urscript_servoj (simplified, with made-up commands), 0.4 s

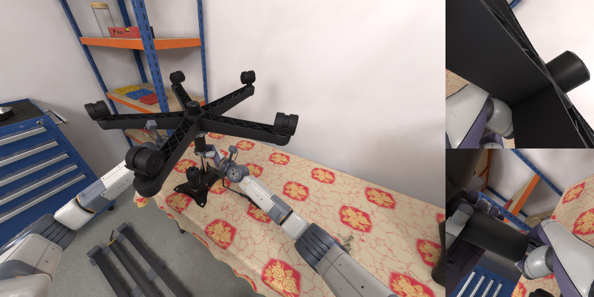R joints 45 3 -54 70 -109 10 -123, 641 204 900, -2 100 0, 100 2 -4, 0, tips 14 44 120, 19 55 122, 4 50 123, -12 56 121, -27 70 109. L joints 36 48 -35 104 -121 15 -89, 648 158 1011, 32 -95 1, -95 -32 1, 13, tips 13 -30 121, 21 -60 124, 4 -56 122, -12 -62 121, -27 -75 109. Torso joints 601. Base. Head 8 38. Camera 137 13 1325, 78 11 -62, 14 -99 0
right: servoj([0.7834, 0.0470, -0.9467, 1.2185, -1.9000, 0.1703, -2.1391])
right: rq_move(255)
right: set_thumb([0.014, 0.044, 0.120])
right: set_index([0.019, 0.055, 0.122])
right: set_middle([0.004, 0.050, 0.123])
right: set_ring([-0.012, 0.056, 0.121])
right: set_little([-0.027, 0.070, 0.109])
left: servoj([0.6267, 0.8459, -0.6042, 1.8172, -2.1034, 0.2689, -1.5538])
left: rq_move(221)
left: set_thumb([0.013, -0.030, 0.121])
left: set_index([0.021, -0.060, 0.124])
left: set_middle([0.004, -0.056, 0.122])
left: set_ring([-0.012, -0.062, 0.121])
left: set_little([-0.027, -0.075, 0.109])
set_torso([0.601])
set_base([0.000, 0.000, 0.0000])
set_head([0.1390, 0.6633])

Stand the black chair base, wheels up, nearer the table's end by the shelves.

right: servoj([0.8058, 0.0417, -0.9817, 1.1777, -1.8418, 0.1566, -2.1624])
right: set_thumb([0.018, 0.067, 0.110])
right: set_index([0.020, 0.045, 0.118])
right: set_middle([0.005, 0.043, 0.120])
right: set_ring([-0.012, 0.054, 0.120])
right: set_little([-0.027, 0.066, 0.109])
left: servoj([0.6401, 0.8357, -0.6353, 1.7904, -2.0749, 0.2586, -1.5695])
left: rq_move(255)
left: set_thumb([0.018, -0.054, 0.113])
left: set_index([0.020, -0.045, 0.119])
left: set_middle([0.004, -0.055, 0.121])
left: set_ring([-0.012, -0.060, 0.120])
left: set_little([-0.028, -0.072, 0.109])
set_torso([0.600])
set_head([0.1412, 0.6638])
